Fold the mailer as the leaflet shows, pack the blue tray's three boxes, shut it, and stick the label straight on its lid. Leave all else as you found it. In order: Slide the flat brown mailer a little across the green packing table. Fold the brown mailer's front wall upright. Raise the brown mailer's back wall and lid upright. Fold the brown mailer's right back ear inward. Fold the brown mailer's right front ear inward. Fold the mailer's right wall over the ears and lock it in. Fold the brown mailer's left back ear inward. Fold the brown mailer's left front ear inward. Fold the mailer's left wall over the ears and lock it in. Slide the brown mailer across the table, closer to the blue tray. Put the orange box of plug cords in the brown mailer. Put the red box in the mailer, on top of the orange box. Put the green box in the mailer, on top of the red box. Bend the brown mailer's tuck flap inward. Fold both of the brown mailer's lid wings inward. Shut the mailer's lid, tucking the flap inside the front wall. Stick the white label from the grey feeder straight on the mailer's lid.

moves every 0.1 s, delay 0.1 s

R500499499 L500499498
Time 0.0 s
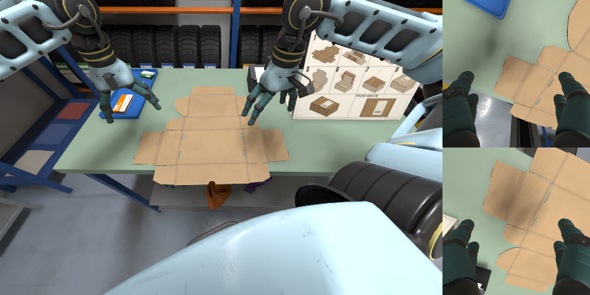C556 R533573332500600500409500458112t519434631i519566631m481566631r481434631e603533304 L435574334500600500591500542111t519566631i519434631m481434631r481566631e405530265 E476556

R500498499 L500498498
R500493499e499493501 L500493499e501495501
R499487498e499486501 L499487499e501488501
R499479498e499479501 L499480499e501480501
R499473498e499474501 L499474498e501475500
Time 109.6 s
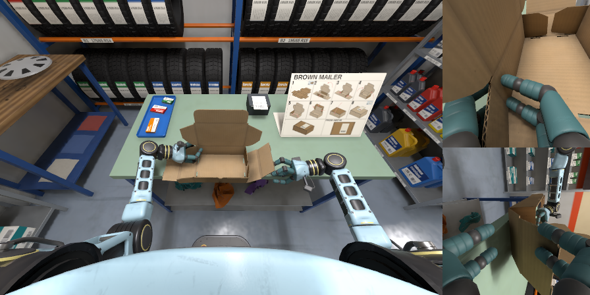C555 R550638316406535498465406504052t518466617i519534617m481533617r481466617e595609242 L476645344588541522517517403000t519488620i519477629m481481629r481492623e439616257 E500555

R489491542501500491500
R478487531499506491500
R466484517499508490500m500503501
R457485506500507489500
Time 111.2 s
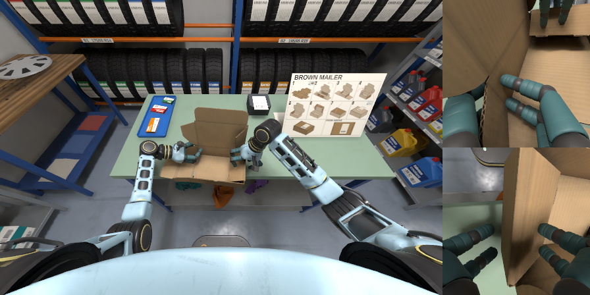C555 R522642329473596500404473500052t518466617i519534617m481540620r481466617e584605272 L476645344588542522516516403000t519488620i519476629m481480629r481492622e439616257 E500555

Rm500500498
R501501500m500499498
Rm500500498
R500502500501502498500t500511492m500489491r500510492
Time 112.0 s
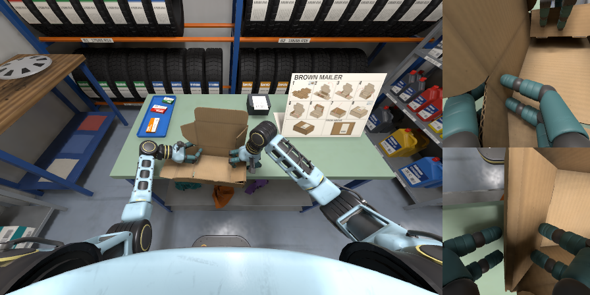C555 R522644329480598503402480503042t518476610i519535617m481526611r481475610e583605272 L476645344588542522516516403000t519488620i519476629m481480629r481492622e439616257 E500555

R500508499509506490500t500501499i500499500m500501500r500501499
R500509499511504489500t500502498i500492498m500496497r500505497
R501509500513503489500t500503498i500491498m500494497r500506497
R502509500514502490500i500491497m500493497r500506497
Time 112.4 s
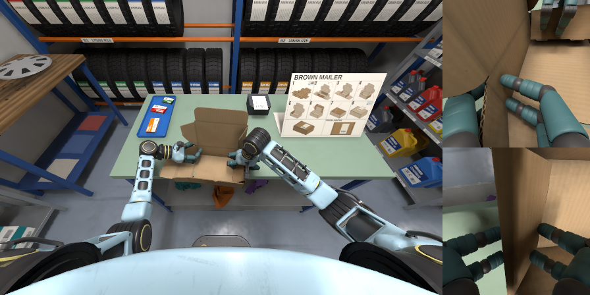C555 R522646329492598516401490509035t518480608i519532617m481524609r481479608e583606271 L476645344588542522516516403000t519488620i519476629m481480629r481492622e439616257 E500555

R502509499515502491500t500504499i500494497r500506498
R503509499515501493500t500504499i500494497m500496498r500506498
R503509499514501494500t500504499i500495497m500496498r500506498
R503509499512500496500t500505499i500494496m500495498r500506498
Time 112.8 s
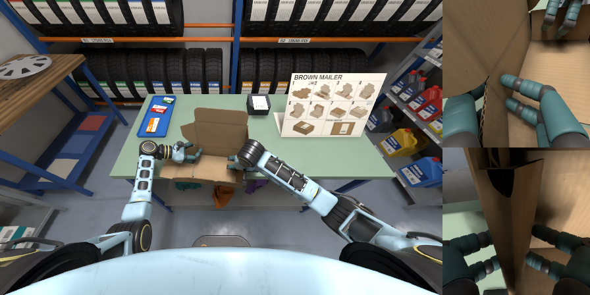C555 R523648329502595532401498511025t518484607i519524613m481519607r481484607e584607269 L476645344588542522516516403000t519488620i519476629m481480629r481492622e439616257 E500555

R502509499t500504499m500495498r500506498
R502509499504500499500t500506498i500495496m500493498r500508497
R501509499t500506498i500495497m500493498r500508497
R501509499t500504500i500500499m500496500r500505499
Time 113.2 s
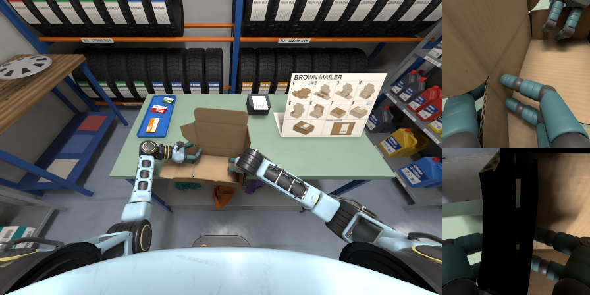C555 R524650330504592540401500511015t518488606i519519609m481515605r481488605e585607267 L476645344588542522516516403000t519488620i519476629m481480629r481492622e439616257 E500555

Rt500501501i500504501m500498501r500503500
Rt500500501i500502499m500500501r500501501
R500508500t500499501i500502500m500500502r500500502
Rt500499501i500502500m500501502r500499502
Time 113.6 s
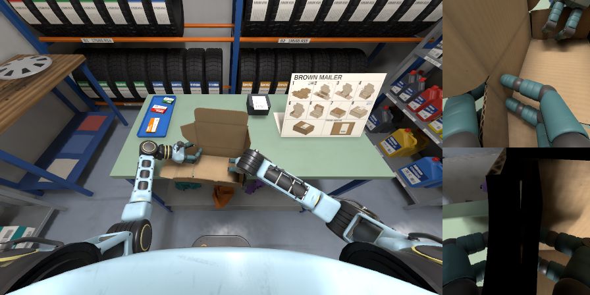C555 R524651330504592540401500511017t518488607i519521609m481516606r481488606e586607266 L476645344588542522516517403000t519488620i519477629m481480629r481492622e439616257 E500555

hold
hold
Rt500502499i500498499m500496498r500503498
R501505501t500504498i500495498m500493497r500506496
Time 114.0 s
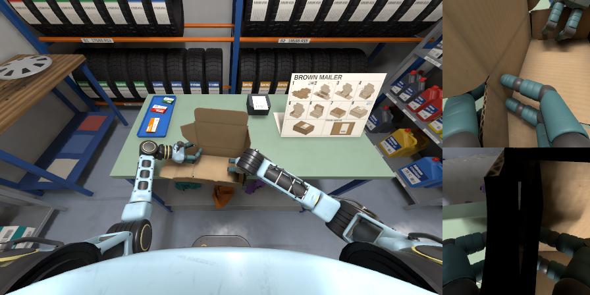C555 R524651329503592539401499511019t518487608i519523609m481517608r481487608e586607267 L476645344588542522516517403000t519488620i519477629m481480629r481492622e439616257 E500555

hold
R502504501t500504498i500496498m500493497r500506497
Rr500506497
R502503501
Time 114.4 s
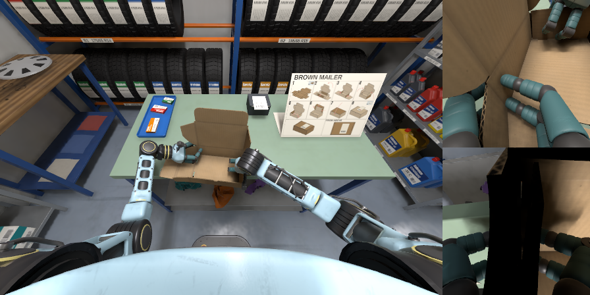C555 R524651329504592539401499511015t518489607i519520608m481516607r481488607e586607266 L476645344588542522516517403000t519488620i519477629m481480629r481492622e439616257 E500555

hold
Rm500493496
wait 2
Rt500506496i500492496m500488492r500510492
R501502501t500510492i500486490m500483486r500516486
R501501501t500510492i500485490m500482485r500516485
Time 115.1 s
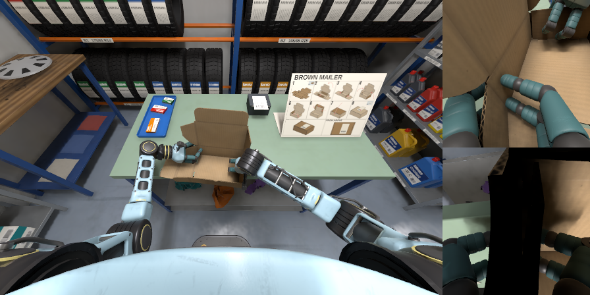C555 R525651329504592539401500511015t518489607i519520608m481516608r481489607e586607266 L476645344588542522516517403000t519488620i519477629m481480629r481492622e439616257 E500555

Ri500487491
R500500501502500500500t500510494m500485489r500516487
hold
Rr500515486
